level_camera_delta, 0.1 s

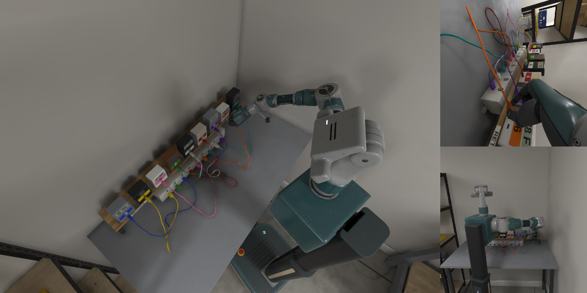R 66 985 816, -54 74 40, -61 -1 -79, 1, tips 16 36 124, 16 59 126, 7 45 62, -10 43 56, -22 42 50. Base. Camera 1119, 0 83 55, 100 0 0

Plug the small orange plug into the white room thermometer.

R501504511498495500499t500511497i502488496m500500500r500499500l500500500 B500500500
